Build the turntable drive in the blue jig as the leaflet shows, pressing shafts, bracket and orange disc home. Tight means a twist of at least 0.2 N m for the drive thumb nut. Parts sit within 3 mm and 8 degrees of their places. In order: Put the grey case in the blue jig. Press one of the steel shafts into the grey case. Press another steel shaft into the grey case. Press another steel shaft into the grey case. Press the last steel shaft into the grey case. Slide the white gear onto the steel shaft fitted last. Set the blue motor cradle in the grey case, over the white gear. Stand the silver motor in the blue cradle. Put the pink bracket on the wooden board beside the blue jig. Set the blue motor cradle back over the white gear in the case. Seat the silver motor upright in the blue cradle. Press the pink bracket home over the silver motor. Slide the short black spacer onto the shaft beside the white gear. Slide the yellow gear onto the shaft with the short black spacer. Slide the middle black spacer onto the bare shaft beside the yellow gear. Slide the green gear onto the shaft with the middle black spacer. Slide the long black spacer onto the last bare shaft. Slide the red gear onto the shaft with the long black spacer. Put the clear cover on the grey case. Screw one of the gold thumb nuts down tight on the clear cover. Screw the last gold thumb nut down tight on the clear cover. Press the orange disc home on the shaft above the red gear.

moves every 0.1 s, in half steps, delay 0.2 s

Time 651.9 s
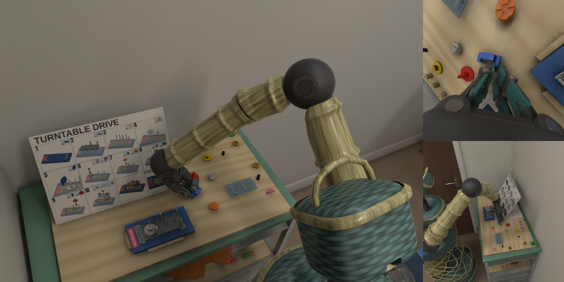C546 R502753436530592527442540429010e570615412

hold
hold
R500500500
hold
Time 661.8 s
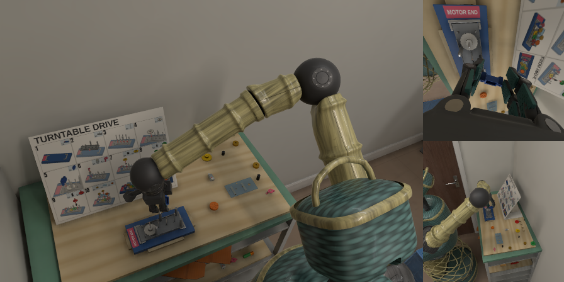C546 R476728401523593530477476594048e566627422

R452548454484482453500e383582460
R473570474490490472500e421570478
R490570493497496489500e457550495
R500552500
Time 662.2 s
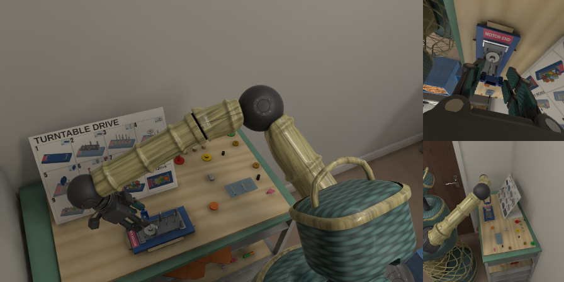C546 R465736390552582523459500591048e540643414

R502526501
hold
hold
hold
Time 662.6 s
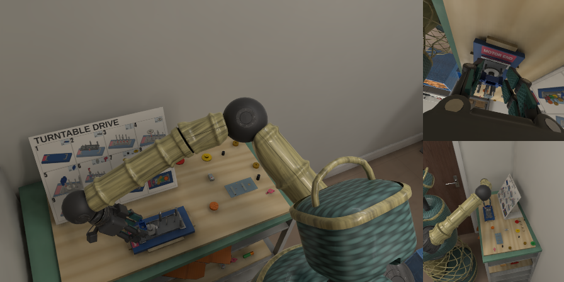C546 R465743390553582524459500591048e538647414

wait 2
R502500501498500499500
R503502499
hold
R500502500
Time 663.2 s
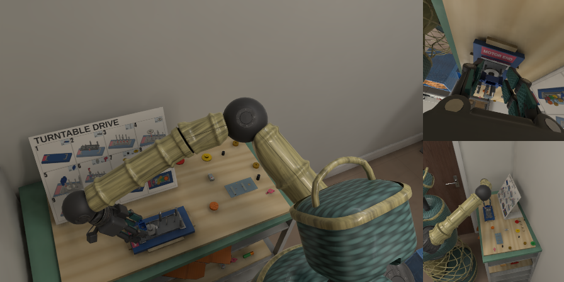C546 R465744390553582523459501591048e538647414

R500504500
R502508501
R500510500
R500510500
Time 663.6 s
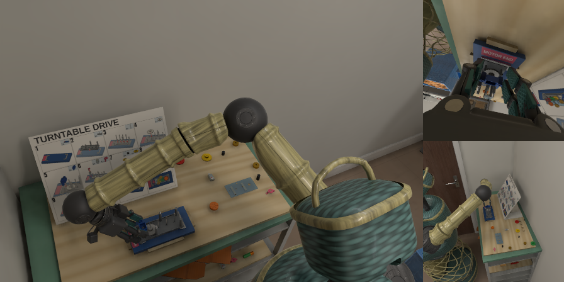C546 R465744390553582523459501591048e538648414

R500510500
R500510500
R501510498
R501510498
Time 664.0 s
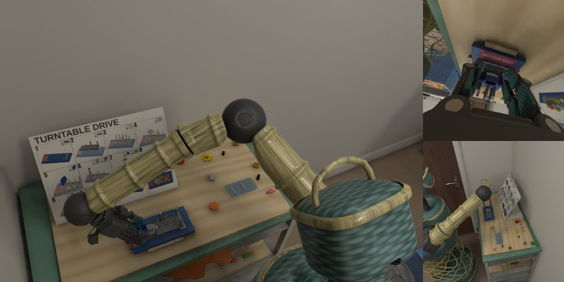C546 R465747390553582523459501591048e537649414

R500506500
R500500500
hold
hold
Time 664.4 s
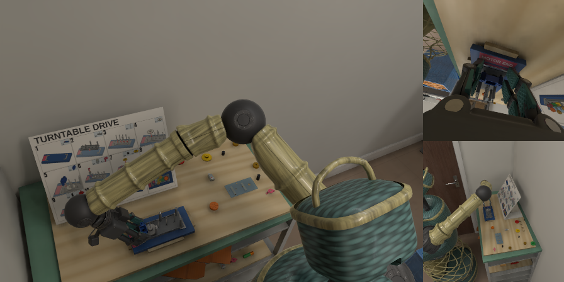C546 R465748390553582523459501591048e537649414

hold
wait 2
R500500500500500500510
R500500500500500500507
hold
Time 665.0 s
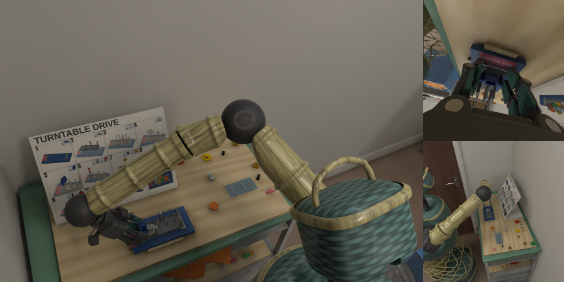C546 R465748390553582523459501591049e537649414

hold
R500498500
R500492500
R500488500
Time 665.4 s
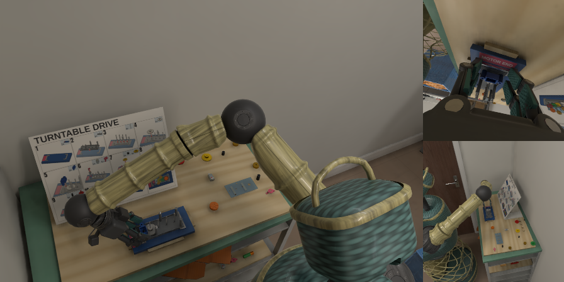C546 R465747390553582523459501591055e537649414

hold
hold
hold
R500474500
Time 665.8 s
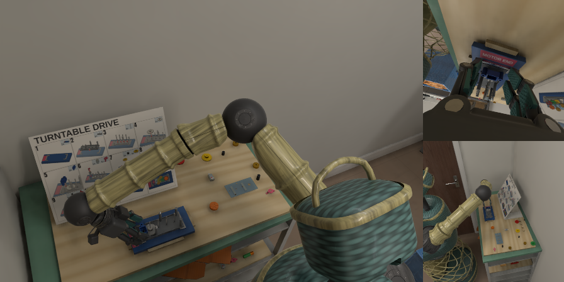C546 R465746390553582523459501591055e537648414

R501444498e517472498
R502420501e524464497
R506416506503502504500e530456495
R522424523511512513500e553438503
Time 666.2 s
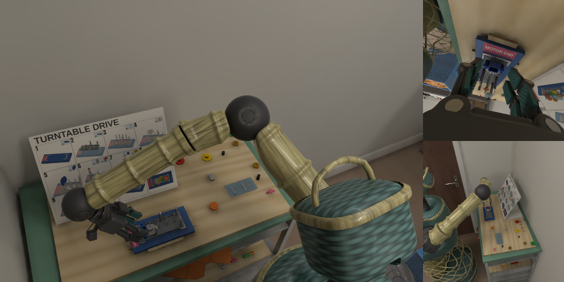C546 R466736390553582523459501591055e540643413

R543440543523522526500e578422510
R567466570533534540500e608414519
R582488585539542550497e626414520
R587498592538548557500e635418515
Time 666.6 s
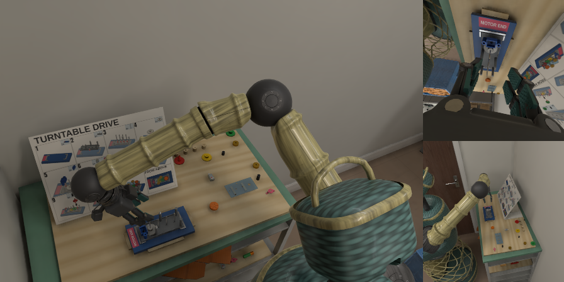C546 R476723402538587531480475595055e556628415

R587498592536548560500e638426510
R587498592532548563500e639436507
R588498590527548564497e639448504
R588498590521548566500e639458504
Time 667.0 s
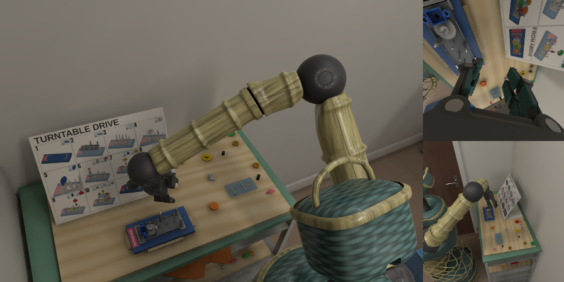C546 R492723419514589544523454586053e585612418

R588498590518548569500e638472506
R587498592515546569500e642488515
R586500589511544569497e641512528
R576516582508538566500e630538545
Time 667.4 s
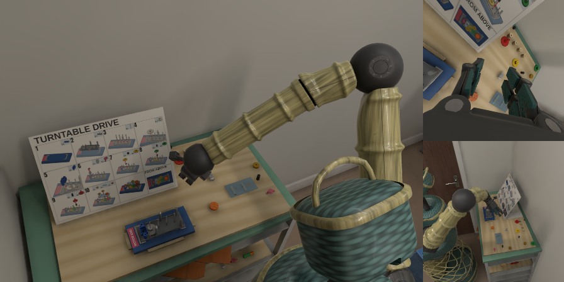C546 R511723439488582556571468563050e616606420

R565538569504532556500e608562560
R540568544502520535500e551570566
R516586520501508514500
R501580503503502504500
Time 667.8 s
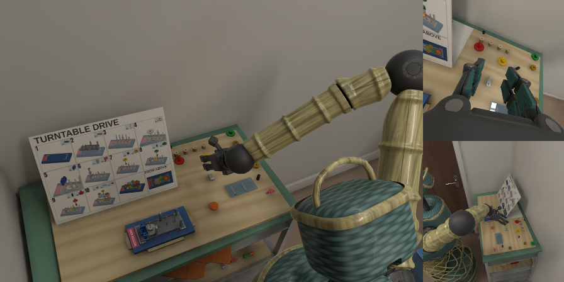C546 R526734453469572563590500544047e637617431

R498562499
R501534498
hold
hold
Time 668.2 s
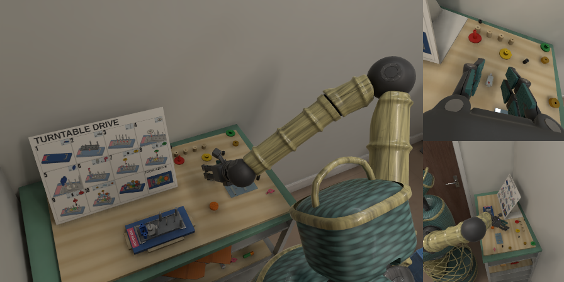C546 R526745454469571564590500543047e632626439

hold
R495518504498502499487
R494536506500504500484
R495536504500504500500
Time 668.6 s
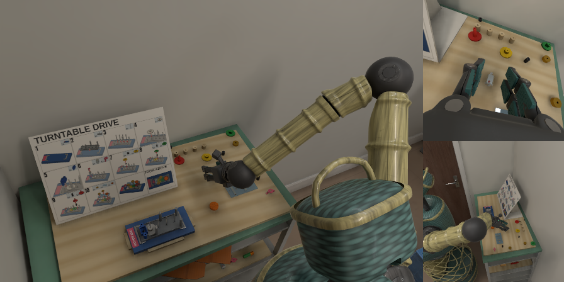C546 R525747454470571564590500543039e631626440

R499522502
R501510498
hold
hold
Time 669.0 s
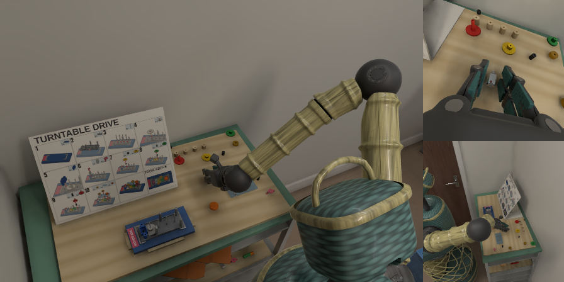C546 R525751454471571564591500541031e628630443

R498502499500500500490
R498502499500500500490
R500502500500500500490
R500502500500500500491
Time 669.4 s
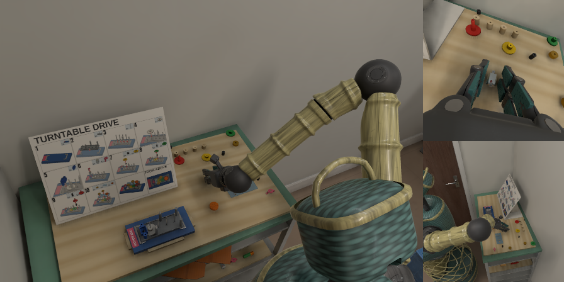C546 R525751454471571565591500541020e627630443

hold
hold
hold
hold
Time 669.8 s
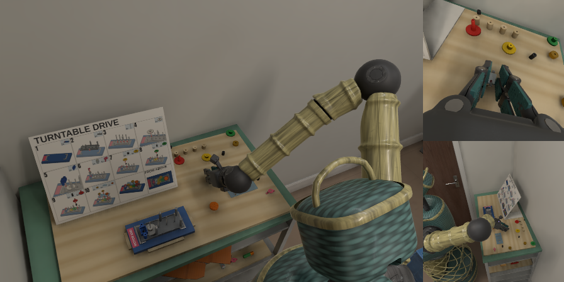C546 R525751454471570565591500541019e627630443

Re507510508
Re517526518
Re525538525
Re529542527
R500494500e528534520
